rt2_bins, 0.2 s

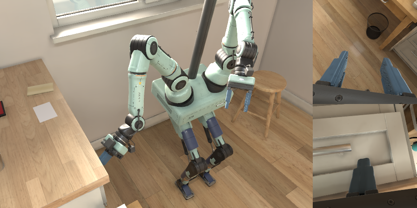R 136 -681 72, 18 -86 -48, 98 21 0, 0. L 299 -146 248, 43 -48 -77, -75 -66 0, 60. Camera 811 -827 914, -66 41 -63, 53 85 -1

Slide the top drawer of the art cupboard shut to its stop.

0 128 120 128 128 128 128 255 128 128 128 128 128 128 91
